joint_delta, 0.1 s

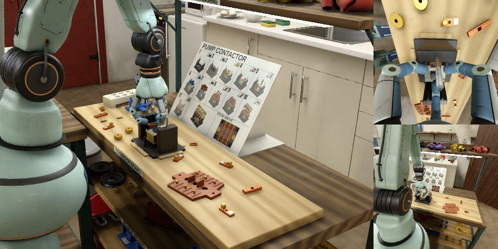R joints -9 14 136 -7 22 43, 321 46 92, 3 -2 -100, 88 -47 3, 33, tips 0 -25 133, 22 12 133, -21 12 132. Torso joints 283. Base. Camera -238 -1069 589, 48 79 -37, 86 -52 0

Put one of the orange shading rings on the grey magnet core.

R543483493676532308501t500500499i500500500m499500499
